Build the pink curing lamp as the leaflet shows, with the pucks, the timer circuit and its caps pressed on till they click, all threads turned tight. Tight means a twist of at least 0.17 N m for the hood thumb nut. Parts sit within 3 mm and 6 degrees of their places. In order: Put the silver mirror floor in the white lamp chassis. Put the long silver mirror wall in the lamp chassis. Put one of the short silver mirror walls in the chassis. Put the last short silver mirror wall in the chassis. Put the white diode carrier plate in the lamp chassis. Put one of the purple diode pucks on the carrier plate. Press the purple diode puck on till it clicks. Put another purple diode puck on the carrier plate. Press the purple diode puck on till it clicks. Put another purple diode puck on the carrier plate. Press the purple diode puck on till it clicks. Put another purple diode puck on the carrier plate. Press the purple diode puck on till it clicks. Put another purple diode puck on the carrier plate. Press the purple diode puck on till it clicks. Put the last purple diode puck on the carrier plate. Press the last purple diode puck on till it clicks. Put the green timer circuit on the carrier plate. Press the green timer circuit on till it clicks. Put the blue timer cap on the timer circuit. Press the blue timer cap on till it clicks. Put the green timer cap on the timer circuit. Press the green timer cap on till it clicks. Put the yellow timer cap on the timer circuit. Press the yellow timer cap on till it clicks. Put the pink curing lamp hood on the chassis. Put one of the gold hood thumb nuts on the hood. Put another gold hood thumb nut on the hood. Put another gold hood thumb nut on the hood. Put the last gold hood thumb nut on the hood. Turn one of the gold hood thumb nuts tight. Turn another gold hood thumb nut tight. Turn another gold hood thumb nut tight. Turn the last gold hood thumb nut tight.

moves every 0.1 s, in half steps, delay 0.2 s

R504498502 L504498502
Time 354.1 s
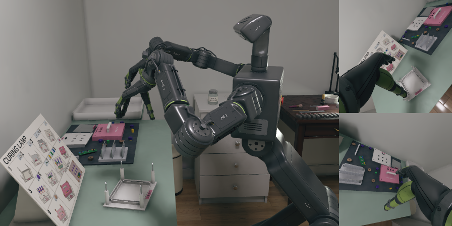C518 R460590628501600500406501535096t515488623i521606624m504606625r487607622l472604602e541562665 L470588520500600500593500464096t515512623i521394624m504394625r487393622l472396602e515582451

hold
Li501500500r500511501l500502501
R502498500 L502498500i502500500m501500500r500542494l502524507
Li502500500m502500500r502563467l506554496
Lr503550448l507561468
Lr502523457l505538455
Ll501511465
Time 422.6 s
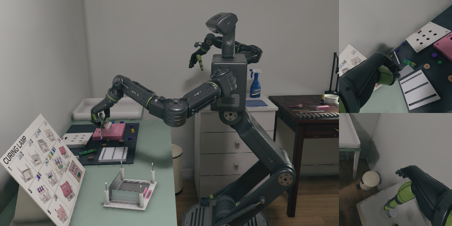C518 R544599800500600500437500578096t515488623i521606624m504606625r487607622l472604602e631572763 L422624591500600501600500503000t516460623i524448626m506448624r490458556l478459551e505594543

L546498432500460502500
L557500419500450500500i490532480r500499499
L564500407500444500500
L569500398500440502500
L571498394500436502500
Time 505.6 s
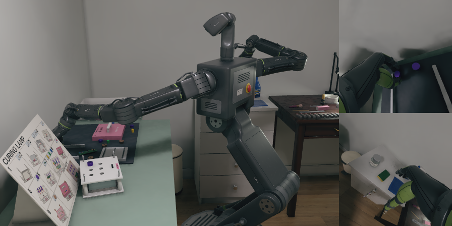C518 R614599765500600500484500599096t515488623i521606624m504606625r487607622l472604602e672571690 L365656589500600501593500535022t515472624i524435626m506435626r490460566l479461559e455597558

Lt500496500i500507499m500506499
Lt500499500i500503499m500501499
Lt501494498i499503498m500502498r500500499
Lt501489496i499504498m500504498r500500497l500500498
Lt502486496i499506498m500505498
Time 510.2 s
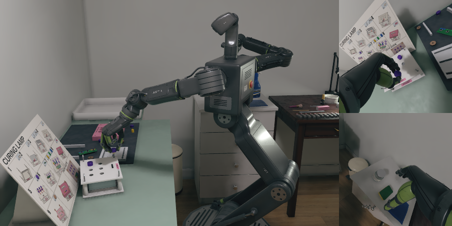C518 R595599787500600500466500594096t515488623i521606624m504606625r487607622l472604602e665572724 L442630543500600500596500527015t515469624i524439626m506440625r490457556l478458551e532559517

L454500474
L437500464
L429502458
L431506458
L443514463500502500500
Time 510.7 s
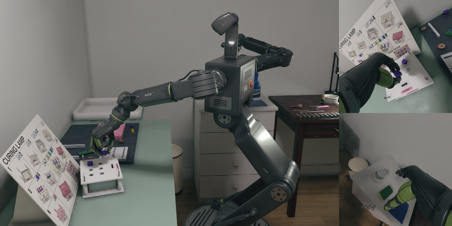C518 R595599787500600500466500594096t515488623i521606624m504606625r487607622l472604602e665572724 L430631535500600501596500527015t515469624i524439626m506440625r490457556l478458551e524563517

L466522479
L487528493
L496518500
L498506502
L498500502
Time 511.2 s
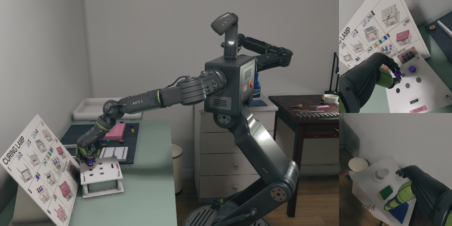C518 R595599787500600500466500594096t515488623i521606624m504606625r487607622l472604602e665572724 L421636530500600501597499526015t515469624i524439626m506440625r490457556l478458551e517567519

hold
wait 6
L497506506t500489497i499507498m500504499
L497514508
L497516508
L500514504
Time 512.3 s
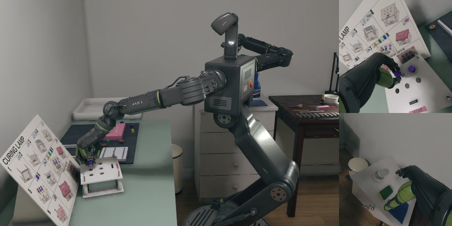C518 R595599787500600500466500594096t515488623i521606624m504606625r487607622l472604602e665572724 L421638530500600501597500526015t514469624i524440626m506440625r490457556l478458551e516567519

hold
hold
L498500500500500502500
hold
hold
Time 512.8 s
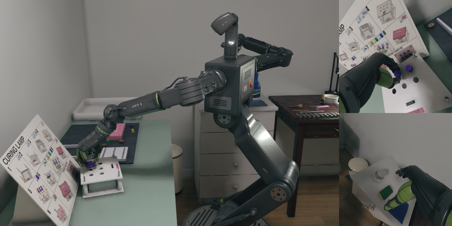C518 R595599787500600500466500594096t515488623i521606624m504606625r487607622l472604602e665572724 L421640531500600501597500526015t514469624i524440626m506439626r490457556l478458551e516568519

hold
L498500502
L498502502
L498506502
L498508502
L498510502
L498510500
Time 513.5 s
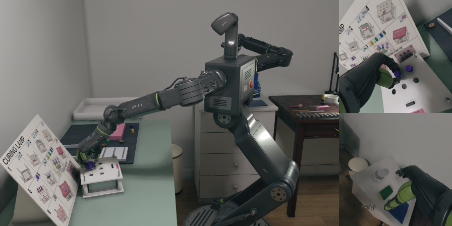C518 R595599787500600500466500594096t515488623i521606624m504606625r487607622l472604602e665572724 L421641530499600501597500526015t514469624i524440626m506439626r490457556l478458551e515568519

L500506500
Lt503489497m499505498
hold
hold
Lt501494499i500504499m500502499
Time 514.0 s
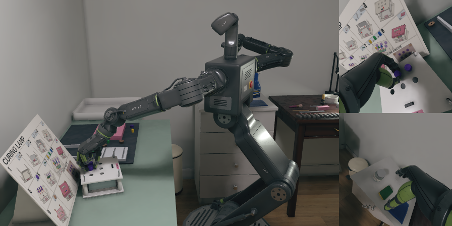C518 R595599787500600500466500594096t515488623i521606624m504606625r487607622l472604602e665572724 L421643530499600501597501526014t514469624i524440626m506440625r490457556l478458551e515568519

L498502502t499500500i500501500m501500500
Lt499502500i500498500m501497500
Lt499504500i499496500m500495500
Li500495500
Lt500503500m500497500
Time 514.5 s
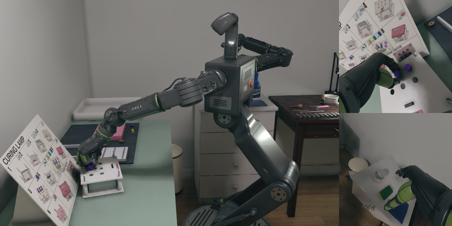C518 R595599787500600500466500594096t515488623i521606624m504606625r487607622l472604602e665572724 L421643530499600501597501526018t514471624i524439626m506438625r490457556l478458551e515568519

Lt500503500i500497500
Lt500503500
L498494502
L498484502
L500478500500500498500t501499500i500498500m500498500r500502502l500501502
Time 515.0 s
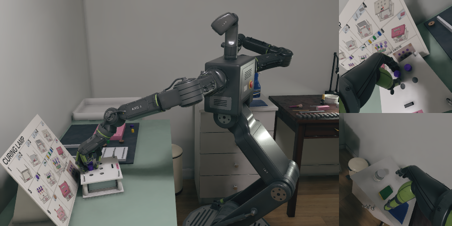C518 R595599787500600500466500594096t515488623i521606624m504606625r487607622l472604602e665572724 L421643531499600501597500526026t514475624i524434626m506434625r490457556l478458551e515568519

L502478500500500496500t501498500i500499500m500499500r500501504l500501503
L504484500503500492500r500503505l501502506
L508490499503500484500r500501506l500501504
L510494497506500480500r500500504
L512496499506500480500r500499503l500500502
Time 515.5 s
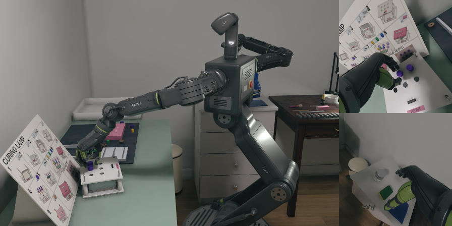C518 R595599787500600500466500594096t515488623i521606624m504606625r487607622l472604602e665572724 L422638530506600503596493526025t515473624i524433626m506433625r490460561l478460556e515568519

L510498499505500484500r500500502
L506506499503500488500r500500502
L502514500l501500501
L500520502r500500501
L502528502l500500501
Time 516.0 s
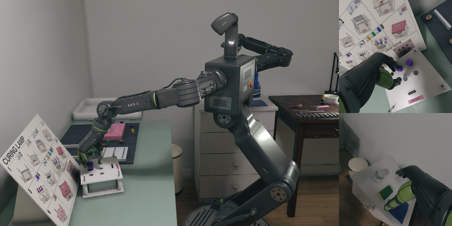C518 R595599787500600500466500594096t515488623i521606624m504606625r487607622l472604602e665572724 L425639529518598506595481525025t515473624i524434625m506433625r490459565l478460558e513569520

L502534502
L502540502l500501501
L506548503i501494502
L508550505i502491503
Li502488505
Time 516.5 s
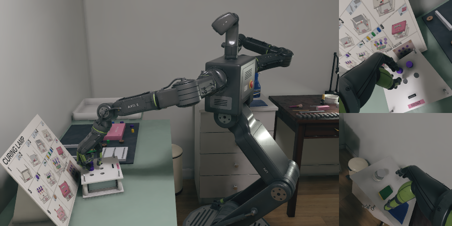C518 R595599787499600500466500594096t515488623i521606624m504606625r487607622l472604602e665572724 L424640529515599506595484526021t515473624i522441622m506433625r490459566l478461559e512570520

Li503486506
L512546503i503483506
L514546501i504481506
L514548503i504479506
L512540505i504478506
L512526505i504477506
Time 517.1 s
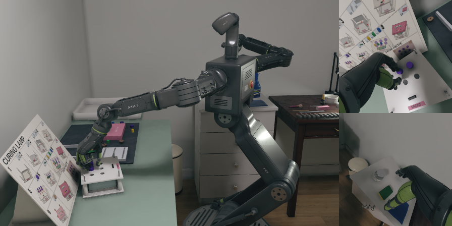C518 R595599787499600500466500594096t515488623i521606624m504606625r487607622l472604602e665572724 L424640529514599507595485526021t515473624i523442622m506433625r490459566l478461559e512570520

L510510505i504477506
L506494503i504478504
L502484502498502498500
L498480502497500506500
L502474502495500514500i498507499e527488492
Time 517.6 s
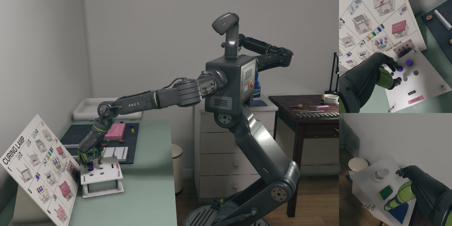C518 R595599787500600500466500594096t515488623i521606624m504606625r487607622l472604602e665572724 L425638529518598506595481525030t515473624i526424628m506433625r490459566l478461559e514569520

L506468503494500520500i497514498e533486491
L504470502494500520500i497514498
L502478502497500516500
L498486504497500510500
L498494502
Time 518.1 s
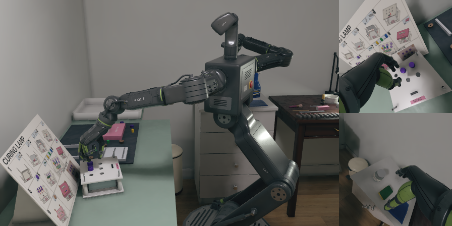C518 R595599787500600500466500594096t515488623i521606624m504606625r487607622l472604602e665572724 L426631529503600502597497526026t515473624i524431626m506433625r490459566l478461559e521565518

L498498502500500502500
hold
hold
hold
L494500528t500504501i500496500m500496500
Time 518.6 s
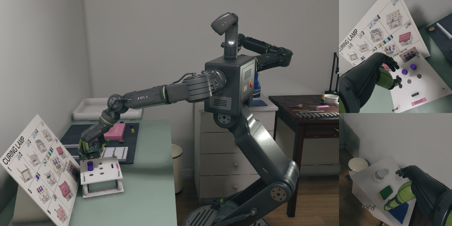C518 R595599787500600500466500594096t515488623i521606624m504606625r487607622l472604602e665572724 L425630529499600501597500526025t515473624i523433626m506433625r490459566l478461559e522564518

L489500559
L485502585500498500500
L481502599
L480502611500498500500
L480502617500496498500
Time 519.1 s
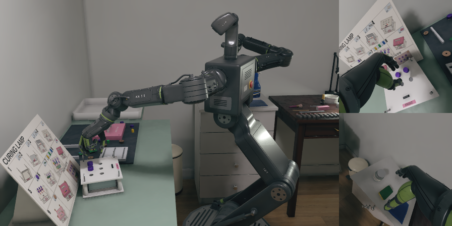C518 R595599787500600500466500594096t515488623i521606624m504606625r487607622l472604602e665572724 L423630543499600501596500527033t514477625i523429626m506429625r490459566l478461559e515568519

L480502619
L478500619500498500500
L478500619500498500500
L480502621500498500500
L480502619500498500500e422546572
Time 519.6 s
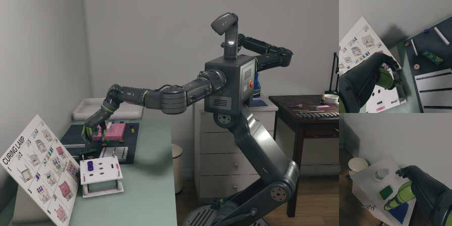C518 R595599787500600500466500594096t515488623i521606624m504606625r487607622l472604602e665572724 L418630575500600501596500529033t514477625i523429626m506429625r490459566l478461559e495581529

L480502619500498500500e425538580
L480500619500496500500e428532590
L480502617
L480506613500498500500
L483514605500498500500
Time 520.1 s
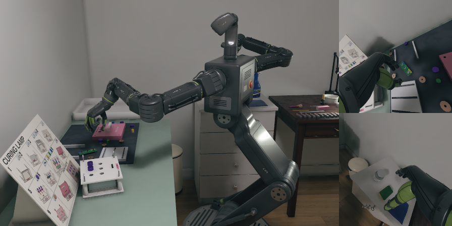C518 R595599787500600500466500594096t515488623i521606624m504606625r487607622l472604602e665572724 L413631608500600501595500532033t514477625i523429626m506429625r490459566l478461559e476592552

L487534579
L492552549
L496554522
L497542506
L500524498
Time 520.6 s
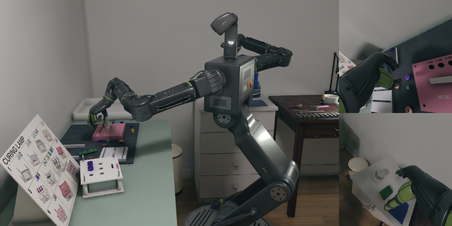C518 R595599787500600500466500594096t515488623i521606624m504606625r487607622l472604602e665572724 L410640630500600501594499533033t515477625i523429626m506429625r490459566l478461559e469599569

hold
hold
hold
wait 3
L500500496
hold
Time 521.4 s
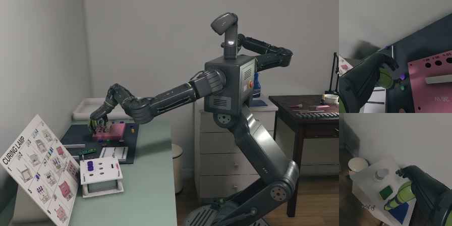C518 R595599787500600500466500594096t515488623i521606624m504606625r487607622l472604602e665572724 L410644630500600501594499533033t515477625i523429626m506429625r490459566l478461559e470600569

hold
hold
L501520494500496500500
L501538492
L501540494500498500500
L500532498e502506500
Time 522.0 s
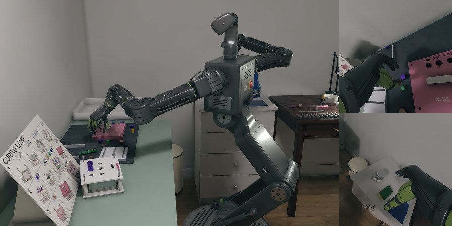C518 R595599787500600500466500594096t515488623i521606624m504606625r487607622l472604602e665572724 L410647629500600501594499535033t515477625i523429626m506429625r490459566l478461559e470602568

L500526500
L500522498
L500514498
hold
hold
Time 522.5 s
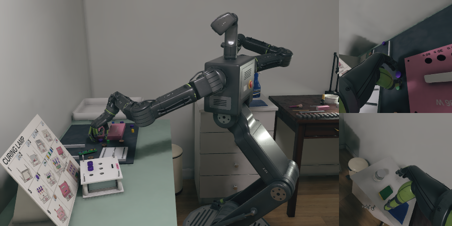C518 R595599787500600500466500594096t515488623i521606624m504606625r487607622l472604602e665572724 L410655629500600501594499535033t515477625i523429626m506429625r490459566l478461559e471604568

Lt500492500i500507500m500505500
hold
Lt500492500i500507500m500505500
Lt500494500i500507500m500505500
Lt500494500i500507500m500505500
Lt501499499i500502499m500505500
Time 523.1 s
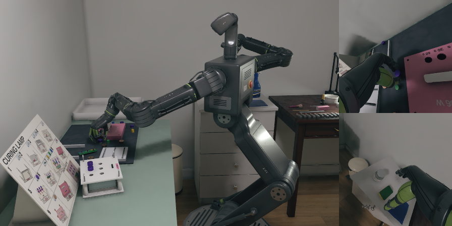C518 R595599787500600500466500594096t515488623i521606624m504606625r487607622l472604602e665572724 L410655629500600501594499535019t515469625i524436626m506435625r490459566l478461559e471604568

Lm500505500
Lm500506500
Lt500493499i499505499m500501499
Lt500488498i499507499m500501499r500500499l500500499
Lt500487497m500501498r500500497l501500497
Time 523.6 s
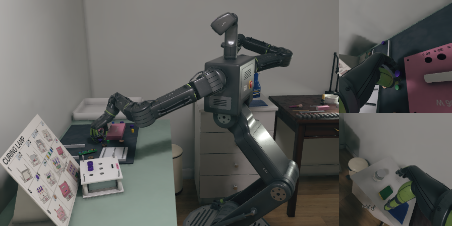C518 R595599787500600500466500594096t515488623i521606624m504606625r487607622l472604602e665572724 L410655629500600501594500535016t515470625i524438626m506441626r490459566l478461559e471604568

L500494498i499507498m500503498
L500486498m500504498r500500497l501499497
L500472500t502490497r500500497l501499497
L500460500
L500444498t502489497r500500497l500500498
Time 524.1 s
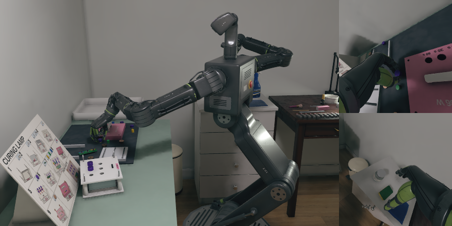C518 R595599787500600500466500594096t515488623i521606624m504606625r487607622l472604602e665572724 L410653629500600501594500535014t514468625i524438626m507440625r490459562l479461556e471603568

L500432498l500500498
L500428500i499508498r500499497l500500498
L500434500t502488497m499505498l500499498
L500448500r499499498e492474503
L500462498r499499498
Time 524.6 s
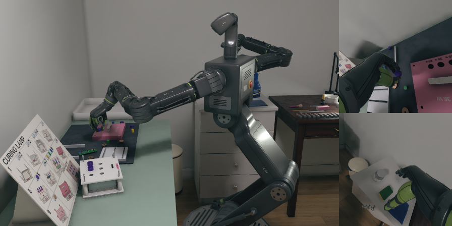C518 R595599787500600500466500594096t515488623i521606624m504606625r487607622l472604602e665572724 L410637629500600501594500535014t514468625i525438626m507440625r490459558l479460552e469597568

L500478498i498508497l500499499
Lt503487496r500499499
hold
Li498509497
Lr500499500
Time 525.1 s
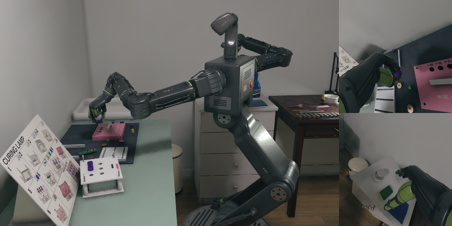C518 R595599787500600500466500594096t515488623i521606624m504606625r487607622l472604602e665572724 L410630629500600501594500535013t514468625i525438626m506441625r490458556l478458551e468594568

Lt502487496
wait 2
L503498470
L508498436
L512498407500502500500
L515498391
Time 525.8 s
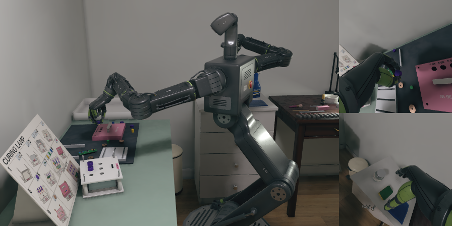C518 R594599787500600500466500594096t515488623i521606624m504606625r487607622l472604602e665572724 L411630622500600501594500535013t514467625i525438626m506441625r490457556l478458551e470594562

L516500379500504500500
L517500375
L517498375500504500500
L517498375
L517498375500502500500
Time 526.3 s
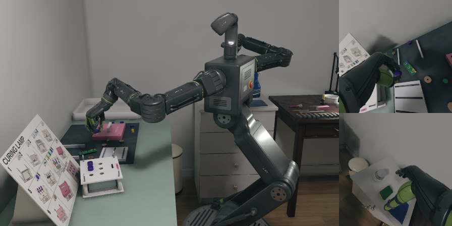C518 R595599787500600500466500594096t515488623i521606624m504606625r487607622l472604602e665572724 L415630590500600501595500532013t514467625i525438626m506441625r490457556l478458551e487587536

L517500375500504500500
L517500375
L517498375500502500500
L517498377500504500500e567456474
L517500377e558466481
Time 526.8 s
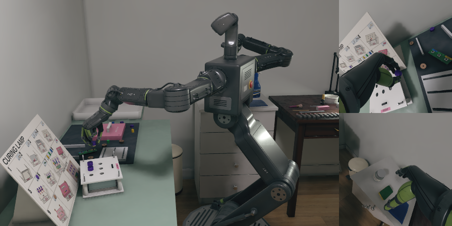C518 R595599787500600500466500594096t515488623i521606624m504606625r487607622l472604602e665572724 L420630555500600501596500529013t514467625i525438626m506441625r490457556l478458551e509571521

L514500381500502500500e551470486
L514502387500504498500e539478491
L512510409
L508520434
L503528466
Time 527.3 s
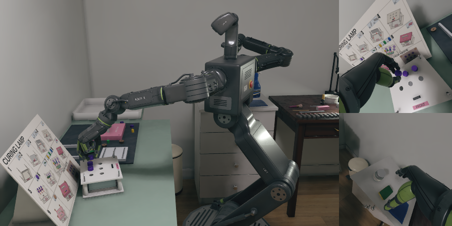C518 R595599787500600500466500594096t515488623i521606624m504606625r487607622l472604602e665571724 L424631524500600502597499526013t514467625i525438626m506441625r490457556l478458551e521565518

L501530492
L500524504
L500518504
L498514502498500502500
L498512502t501487497i498511497
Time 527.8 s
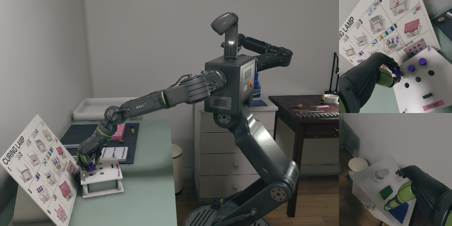C518 R595599787500600500466500594096t515488623i521606624m504606625r487607622l472604602e665571724 L424639519500600501597499526013t514467625i525438626m506441625r490457556l478458551e520565518

L500508502
hold
L498500502
hold
hold
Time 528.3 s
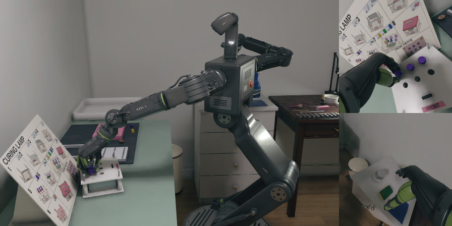C518 R595599787500600500466500594096t515488623i521606624m504606625r487607622l472604602e665571724 L424641519500600501597500526013t513468625i525439626m506441625r490457556l478458551e519566518

Lt503486496i497509497m501504499
hold
hold
hold
hold
hold
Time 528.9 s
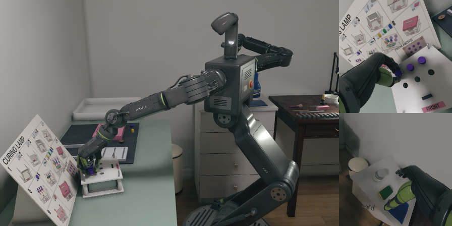C518 R595599787500600500466500594096t515488623i521606624m504606625r487607622l472604602e665571724 L424641519500600501597500526014t514468625i524438626m507441625r490457556l478458551e519566518

L497498506
hold
hold
hold
L500500504500502500500
L497502506
